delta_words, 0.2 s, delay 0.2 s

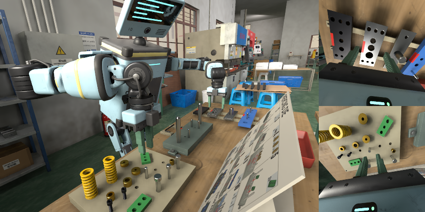R -54 245 421, 0 100 0, 59 0 81, 24. L 347 310 984, 0 100 0, 82 0 -58, 72. Base. Camera 377, -2 28 96, 100 6 0

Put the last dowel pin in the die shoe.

R left 5 down 33 near 8 tipaway 0 L right 0
